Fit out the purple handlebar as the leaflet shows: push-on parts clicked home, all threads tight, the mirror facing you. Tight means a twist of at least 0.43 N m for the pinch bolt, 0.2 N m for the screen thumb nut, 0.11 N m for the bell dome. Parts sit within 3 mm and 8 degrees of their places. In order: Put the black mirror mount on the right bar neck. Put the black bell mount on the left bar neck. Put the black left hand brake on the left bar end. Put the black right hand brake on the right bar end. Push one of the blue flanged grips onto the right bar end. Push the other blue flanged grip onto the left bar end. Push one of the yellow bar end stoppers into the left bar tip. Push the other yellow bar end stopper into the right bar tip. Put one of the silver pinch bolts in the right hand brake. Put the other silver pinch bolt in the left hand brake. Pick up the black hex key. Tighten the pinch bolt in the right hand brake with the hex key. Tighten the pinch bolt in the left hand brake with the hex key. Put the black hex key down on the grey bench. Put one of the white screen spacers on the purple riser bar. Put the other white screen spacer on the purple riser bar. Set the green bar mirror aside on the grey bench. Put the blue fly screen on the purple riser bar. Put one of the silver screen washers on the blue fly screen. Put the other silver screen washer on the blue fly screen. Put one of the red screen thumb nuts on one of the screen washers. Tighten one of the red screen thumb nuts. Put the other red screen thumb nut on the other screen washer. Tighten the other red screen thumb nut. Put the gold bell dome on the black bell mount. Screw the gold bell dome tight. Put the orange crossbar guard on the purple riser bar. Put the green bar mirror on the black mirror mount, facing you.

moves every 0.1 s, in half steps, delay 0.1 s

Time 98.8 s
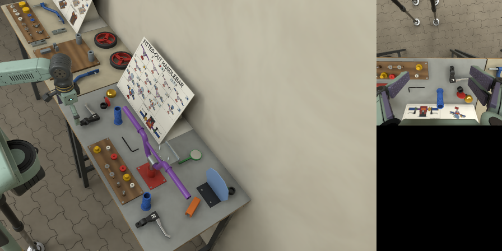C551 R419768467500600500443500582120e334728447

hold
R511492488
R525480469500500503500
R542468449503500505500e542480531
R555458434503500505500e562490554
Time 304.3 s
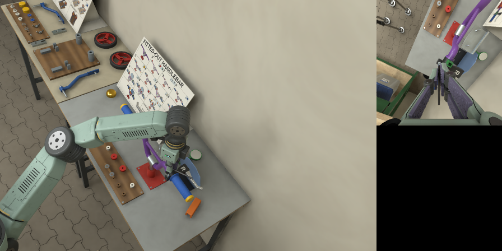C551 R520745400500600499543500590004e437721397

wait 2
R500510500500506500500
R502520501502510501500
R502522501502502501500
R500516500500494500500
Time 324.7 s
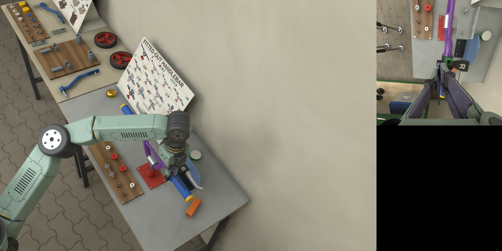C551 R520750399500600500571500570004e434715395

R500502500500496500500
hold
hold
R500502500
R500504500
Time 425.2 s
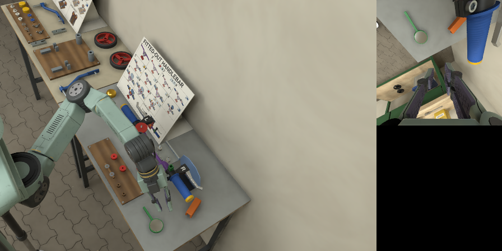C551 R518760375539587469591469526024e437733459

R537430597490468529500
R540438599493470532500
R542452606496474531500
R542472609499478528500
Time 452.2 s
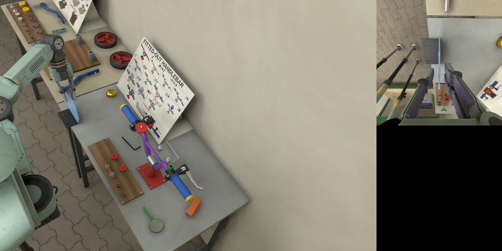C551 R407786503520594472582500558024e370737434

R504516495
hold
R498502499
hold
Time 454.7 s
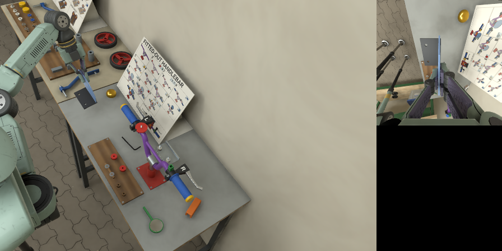C551 R430747499534592482580482557002e376725433

R596426467509500487500e522496509
R601436461508500488500e525498511
R608448456505500491500e532494512
R609458452504502493500e536494513
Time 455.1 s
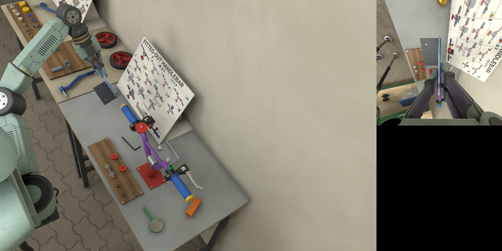C551 R451732492542590488578471555002e381724435

R612468449
R610476448498500499500
R610482445496500502500
R610488442495500506500
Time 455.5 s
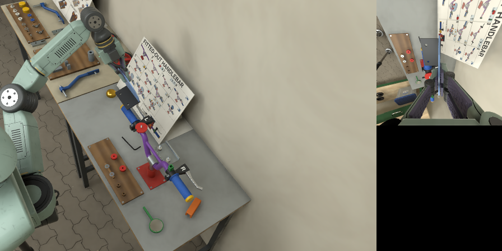C551 R471726482543589488578470555002e390721437

R607494442495500509500
R605500441494500510500
R607510437491500511500
R604522434491500513500
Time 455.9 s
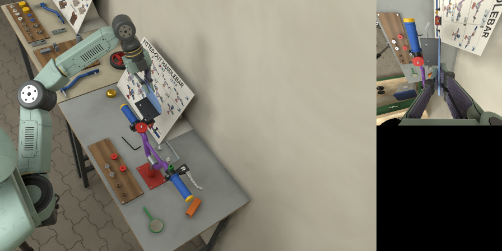C551 R497725468536592483580479556002e406715438

R591540433490500515500
R579556431490500515500
R564572436491500513500
R547580443491500511500
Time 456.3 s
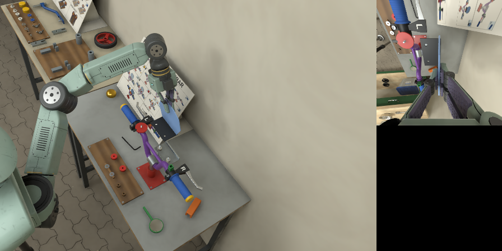C551 R516735453525594476582492557002e423715439

R530570460493500508500
R517552478496500505500
R508532488497500503500
R504518495
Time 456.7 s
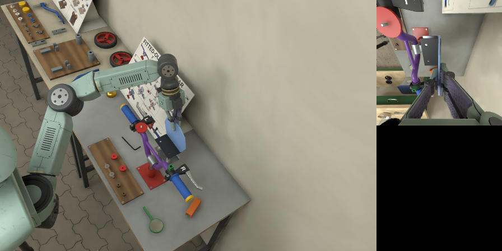C551 R523748446520594472582499557002e427720441

hold
hold
hold
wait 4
R498504499499500502500
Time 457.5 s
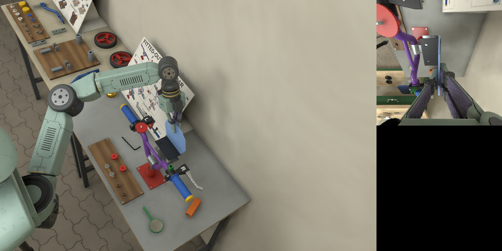C551 R523750445520594472582499557002e427721441

R498508499
R500510500499500502500
R500508500
R500506500
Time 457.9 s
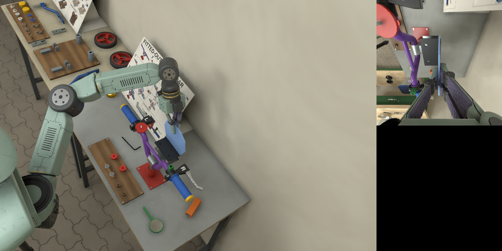C551 R523751445519594471582501557002e428722442

R500506500
R500506500
R500506500
hold
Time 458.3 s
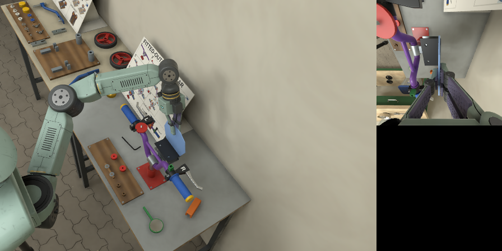C551 R523753445519594471582501557002e427722442

hold
hold
R500510500
R500520500
R500518500
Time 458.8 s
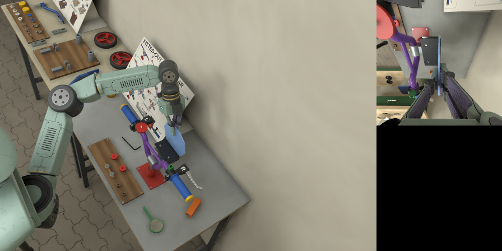C551 R523754445519594471582501557002e427723442

R500508500
R499502502
hold
hold
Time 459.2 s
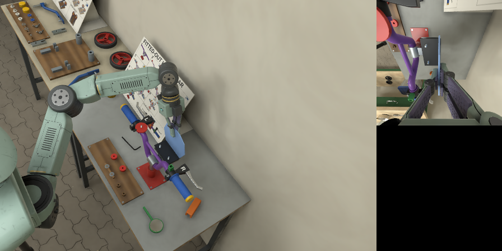C551 R523756445519594471582501557002e426724443

R500500500
R500500500500500500510
hold
hold
hold
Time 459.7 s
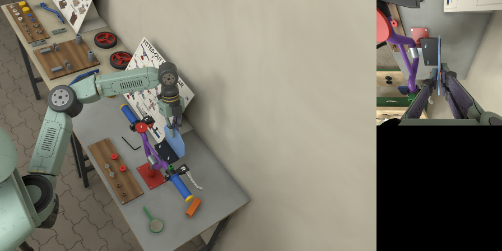C551 R523756445519594471582501557012e426724443

hold
hold
R496474507500500500516
R488446516501502498500
R481426528511518494500
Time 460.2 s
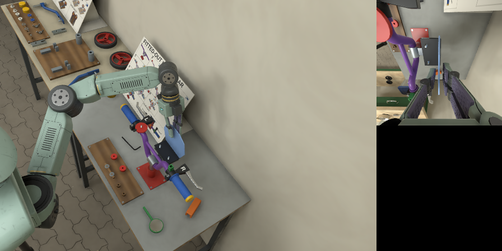C551 R522755446519594471582501557016e427723442

R470424535520536486500
R446450522530550481500
R422478504537562479500e407504506
R413496490541568480500e390518507
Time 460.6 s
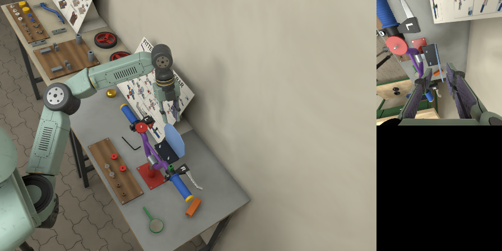C551 R515740451522595479592486536032e422718440

R415502484543570485500e398524504
R420510482540570490500
R421516481541574493500
R426526481541574499500
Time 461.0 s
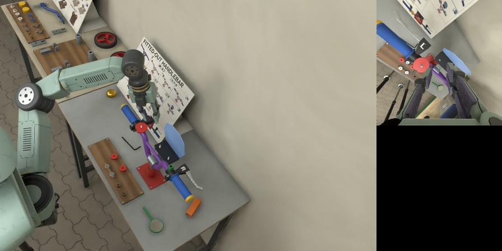C551 R497741449528596497594472479032e400723441

R431536479539574505500
R436548479537576509500e442540494
R442556481533576513500e438528485
R449562482531578519500e452526487
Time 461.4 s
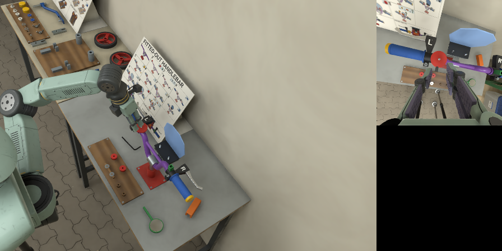C551 R482748444529595510567487427032e385732440

R455566482527576521500e456516483
R462570483521576524500e467518489
R465572482519576527500e477510490
R468578482513576530500e483506493
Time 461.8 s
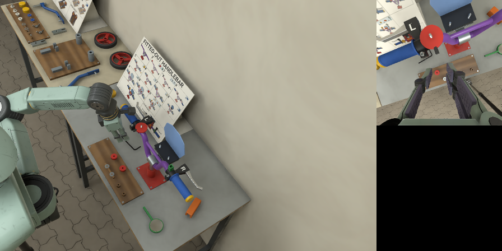C551 R472762441523596516518512402032e375737437

R469580484508574531500e492516501
R471580482503574530500e496508499
R469580484500572530500e496504499
R468582482498570530500e500518506
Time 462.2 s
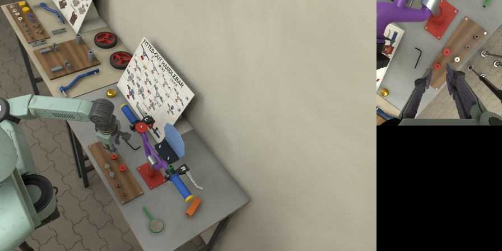C551 R466779437510599514460516410032e372739436

R472582483493564526500
R478570489494546519500
R486550495496528510500
R493532496498516506500
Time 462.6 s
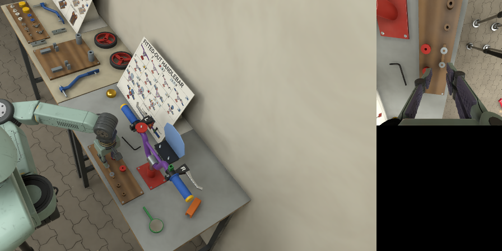C551 R460796434496599509423503436032e373745438

R498516499500506503500
R500506500
R500502500500500500500
hold
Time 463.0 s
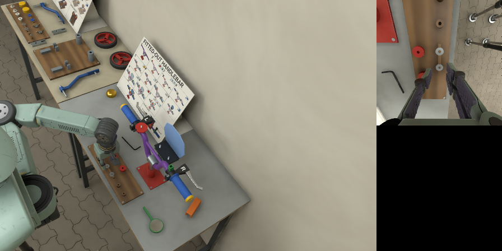C551 R459800433494599509418500442032e373747438

hold
hold
R499510502
R497522503500502500500
R497528503
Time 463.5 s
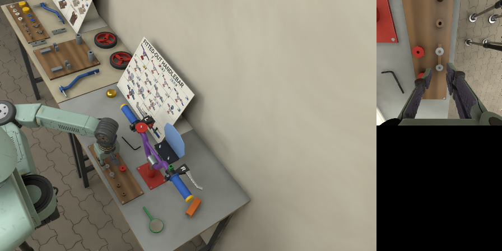C551 R459801433494599509418500442032e373747438

R499528502
R499520502
R499516502
hold
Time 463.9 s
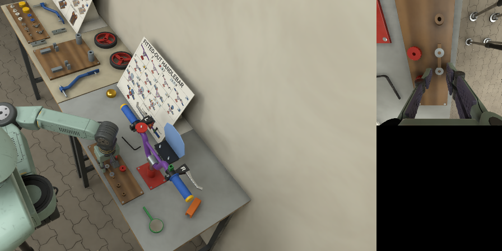C551 R458807434494599509418500443032e372750439

hold
hold
R500500500500500500468
hold
hold
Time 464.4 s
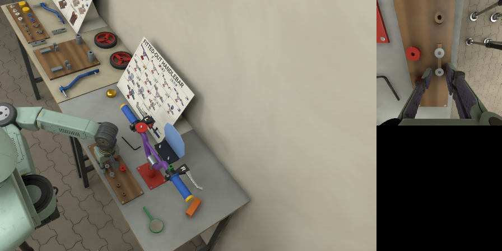C551 R458808434494599509418500443032e372751439

hold
hold
hold
hold
